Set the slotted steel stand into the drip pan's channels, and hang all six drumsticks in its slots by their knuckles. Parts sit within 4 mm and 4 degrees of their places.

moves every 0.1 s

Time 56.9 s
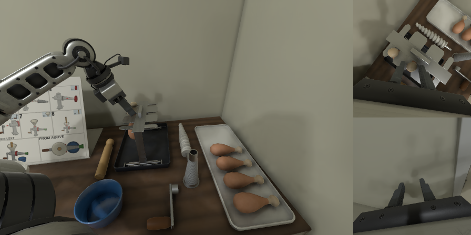C532 R573477226583543535526525407040e563480150 L462561359535590527552505415037e394544301 E536532

L503475497499502501500
L511471495497504503500
L528477494495507505500
L544486494494509507503
L551494495494511507500
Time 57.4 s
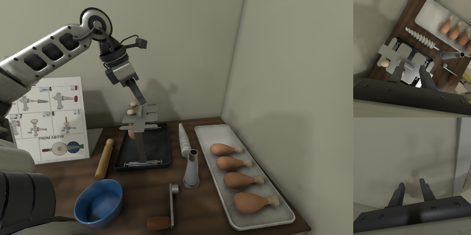C532 R573477226583543535526525407040e563480150 L476550356530594516541502409040e402532312 E536532

L553500495495511506500
L552508496497509503500e534474524
L552513496498508501500e531479519
L551516497499507499500e531485517
L551519497500506498500e531490516
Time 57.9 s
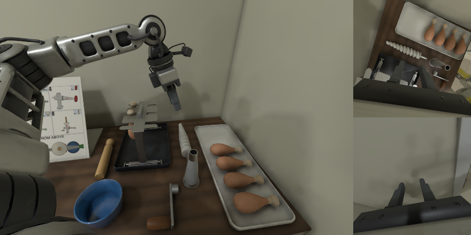C532 R573477226583543535526525407040e563480150 L504556353527596507526499403040e421519325 E536532

L550520497501505497500
L550520496502504496500
L550520495502504496500
L550520496502504496500
L549523496502504496500
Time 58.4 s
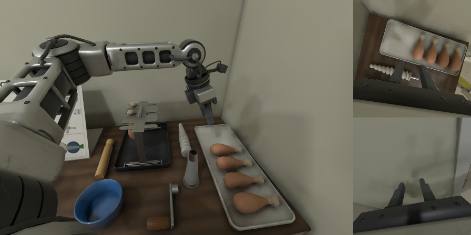C532 R573477226583543535526525407040e563480150 L532567350533594506518500402040e441517332 E536532

L548525496501505496500e538504508
L545528497501506497500
L543530497500506498500
L538530497500505499500
L532526498500505499500
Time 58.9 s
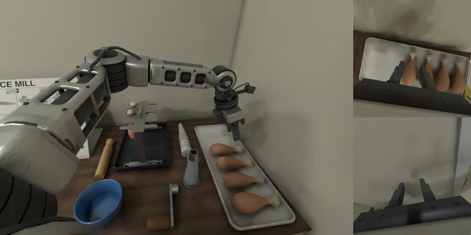C532 R573477226583543535526525407040e563480150 L555582348536593503508500400040e462522335 E536532

L523519499500504499500
L515513500500503499500
L508506500
hold
hold
hold
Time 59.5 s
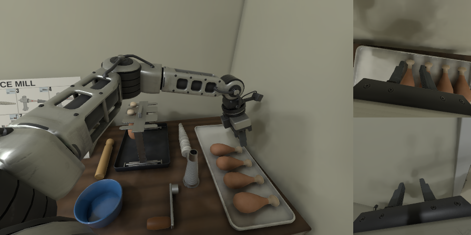C532 R573477226583543535526525407040e563480150 L561587348537593501504500400040e470526335 E536532

L501507501
L502515501
L503523501500501500500
L505526501
L505523501500501500500
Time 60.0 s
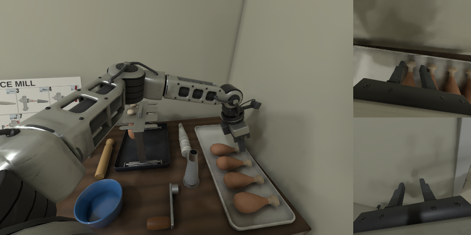C532 R573477226583543535526525407040e563480150 L562596348537593501503499400040e472530335 E536532

L504517501
L502509500
L501503500
hold
L500500500500500500483
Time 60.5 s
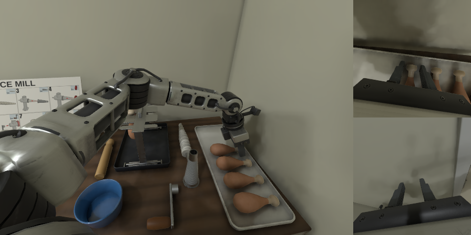C532 R573477226583543535526525407040e563480150 L563600348537593501503500400040e474533335 E536532

hold
hold
hold
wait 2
L498492500
L496484500
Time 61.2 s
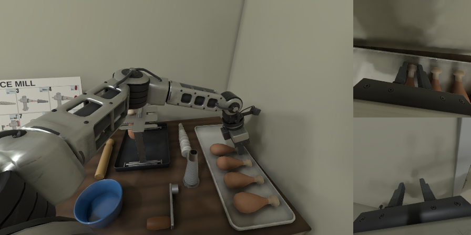C532 R573477226583543535526525407040e563480150 L563599348537593501502500400025e473532335 E536532

L494473499
L492464498e490480500
L489455499e486476499
L486451498e483475498
L482451498501500500500
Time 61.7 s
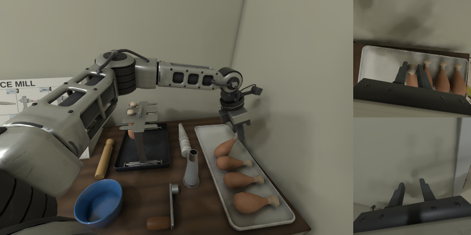C532 R573477226583543535526524407040e563480150 L558579348537593501503500400025e466522335 E536532

L477453497502500499500
L469459497503499498500
L462463497505498497500
L459466497506498497500
L458467496505498497500
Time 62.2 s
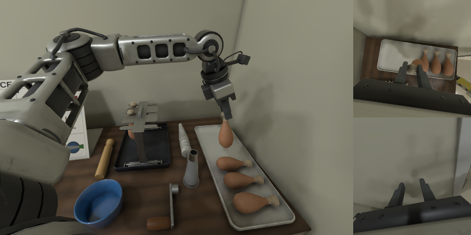C532 R573477226583543535526525407040e563480150 L540557346541591509505508400024e446514333 E536532

L458469496505498498500
L457470496505498499500
L455472497504498501500
L454473497503498502500
L453474497503498503500e470502484
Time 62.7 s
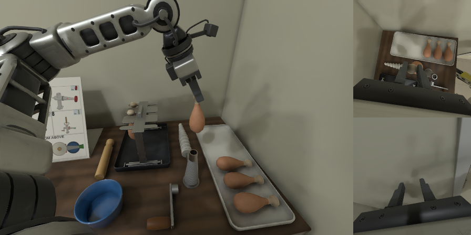C532 R573477226583543535526525407040e563480150 L519543344543589518509515402024e425515326 E536532

L452476497502498505500e474503485
L450478497501498506500e476506486
L449481498501497505500
L448485500502496502500
L448489501502496500500
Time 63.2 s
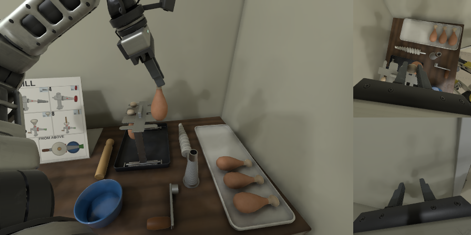C532 R573477226583543535526525407040e563480150 L489530343535590524513521403024e410520317 E536532

L447494502502496497500
L448499503502495494500
L448504505502494491500
L449507505503494489500
L451511505503494489500
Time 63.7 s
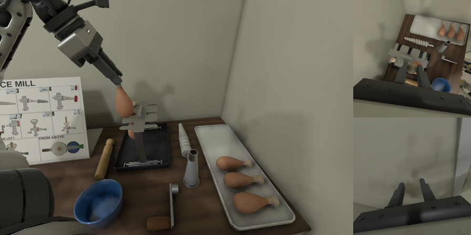C532 R573477226583543535526525407040e563480150 L461530345545584532525522406024e396540304 E536532

L454515504503494490500
L465524502501495495500
L479534498498495502500e489518468
L495539495496497508500e490504474
L506539493496498511500
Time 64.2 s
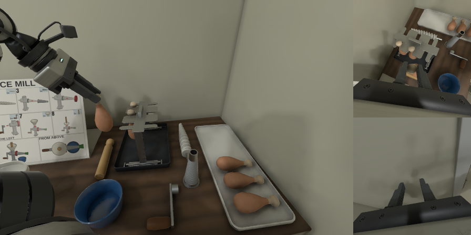C532 R573477226583543535526525407040e563480150 L446545345545582536534521409024e390553288 E536532

L512538493495499512500
L512535493495499511500
L509527494496499509500
L506518496498500506500
L503509498499500503500
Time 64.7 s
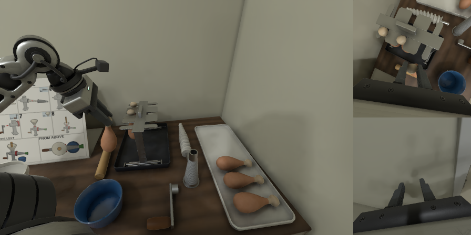C532 R573477226583543535526525407040e563480150 L451562342528591531532521408024e389551286 E536532

hold
hold
hold
L502499501501500498500
L503499501501500496500
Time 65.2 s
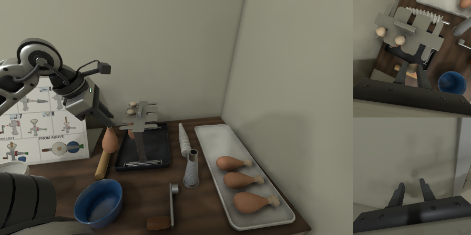C532 R573477226583543535526524407040e563480150 L451562342530590531532521408024e389551286 E536532

L505500501502500493500e500510493
L506499501504500491500e500514489
L507499502505500489500e500515486
L508499502504500488500
L512499502503500490500
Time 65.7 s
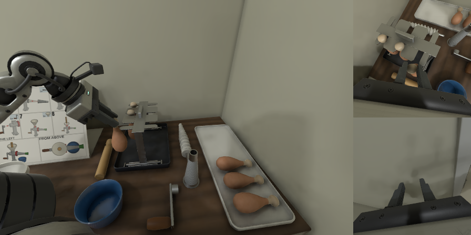C532 R573477226583543535526525407040e563480150 L455562343546581537537520409024e389557280 E536532

L516499502503500494500
L518500502502500497500
L517500502
L514500501
L510501501
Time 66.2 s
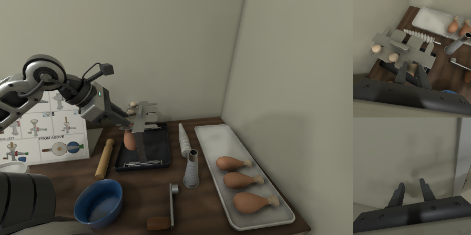C532 R573477226583543535526525407040e563480150 L464562344549578538537521410024e389556283 E536532

L505500500
L501500500500500500512
L500499500
L500498500
hold
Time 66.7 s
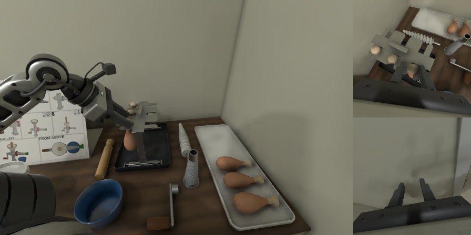C532 R573477226583543535526525407040e563480150 L465562344549578538537521410036e389555284 E536532

hold
hold
L498492499
L497484497e503499508
L502476495498501502500e503492518
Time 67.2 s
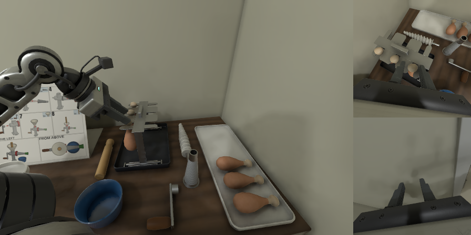C532 R573477226583543535526525407040e563480150 L464557343549579538537521410036e390555285 E536532

L512472493496503504500e505479529
L529477492494506507500e511467542
L544486492492507509504
L551494492492507509500
L553500493493507507500
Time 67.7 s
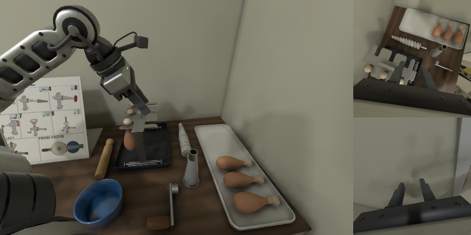C532 R573477226583543535526524407040e563480150 L484548339540589523524514404040e398536307 E536532

L553507494495505503500
L553513495496503500500
L552518496498503498500e531481524
L551520497499503498500e532483522
L550520498499502498500e536485521
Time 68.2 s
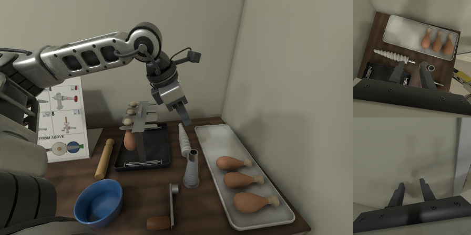C532 R573477226583543535526524407040e563480150 L509556336540590515519508402040e417523323 E536532

L550521498500502498500e540488520
L550522498500503499500
L550522498500503499500
L550523498500503499500
L548525497499503500500
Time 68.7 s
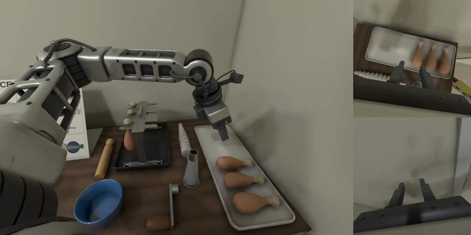C532 R573477226583543535526525407040e563480150 L539569334541590512513507401040e442519333 E536532

L546528497498504501500
L543531498497506502500
L538530498497506502500e541511503
L532527498497506502500e536509500
L523521498498504501500e527509499
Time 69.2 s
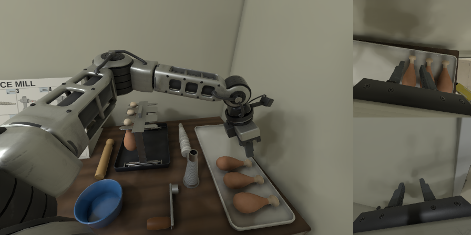C532 R573477226583543535526525407040e563480150 L560585332538593502503501400040e466523336 E536532

L516514499498503501500
L508506500
hold
L500500501
L499500501
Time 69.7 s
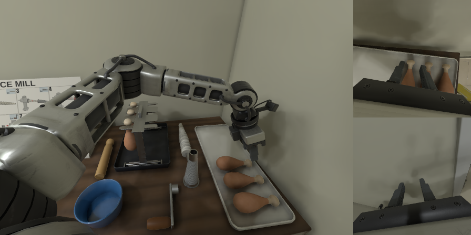C532 R573477226583543535526525407040e563480150 L563587332537593500501500400040e471526335 E536532

hold
hold
L501507500
L502515501
L503522501
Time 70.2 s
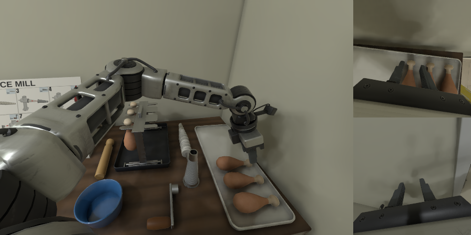C532 R573477226583543535526525407040e563480150 L563591332537593500502500400040e471527335 E536532

L504525501500499500500
L505523500
L505517500
L502509500
hold
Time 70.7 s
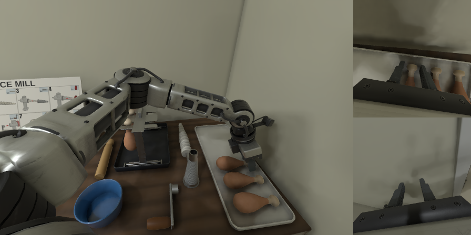C532 R573477226583543535526525407040e563480150 L565600332537593501502500400040e475532335 E536532

L500500500
L500500500500500500482
hold
hold
hold
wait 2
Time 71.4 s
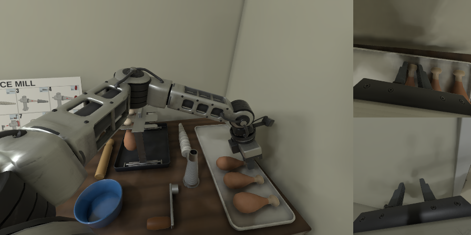C532 R573477226583543535526525407040e563480150 L565600332537593501502500400025e475532335 E536532

L499493500
L497485500
L494473499
L491465499
L489457499
